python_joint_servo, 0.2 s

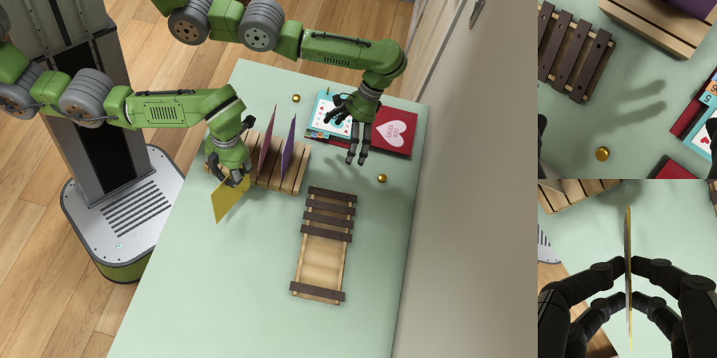R joints -36 19 72 24 60 -144 78, 503 125 211, 1 7 -100, 96 28 2, 0, tips 18 -6 146, 18 8 145, -18 8 146, -18 -7 146. L joints 39 34 52 8 69 -131 -12, 546 457 126, 7 -40 -91, -90 37 -23, 126, tips 18 83 141, 18 -83 141, -18 -83 141, -18 83 141. Torso joints 691. Base. Camera 1019 -224 1219, -38 35 -85, 60 80 6
right.servo_j([-0.629, 0.323, 1.252, 0.412, 1.050, -2.518, 1.365])
right.gripper.move(0.000)
right.move_thumb(0.018, -0.006, 0.146)
right.move_index(0.018, 0.008, 0.145)
right.move_middle(-0.018, 0.008, 0.146)
right.move_ring(-0.018, -0.007, 0.146)
left.servo_j([0.677, 0.589, 0.901, 0.136, 1.208, -2.288, -0.218])
left.gripper.move(0.126)
left.move_thumb(0.018, 0.083, 0.141)
left.move_index(0.018, -0.083, 0.141)
left.move_middle(-0.018, -0.083, 0.141)
left.move_ring(-0.018, 0.083, 0.141)
torso.move(0.691)
base.move(0.000, 0.000, 0.000)

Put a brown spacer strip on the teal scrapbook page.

right.servo_j([-0.630, 0.394, 1.167, 0.423, 0.986, -2.436, 1.378])
right.move_thumb(0.018, 0.016, 0.132)
right.move_index(0.018, -0.024, 0.124)
right.move_middle(-0.018, -0.026, 0.123)
right.move_ring(-0.018, 0.026, 0.124)
left.servo_j([0.594, 0.607, 0.889, 0.082, 1.162, -2.105, 0.081])
left.move_thumb(0.018, 0.082, 0.141)
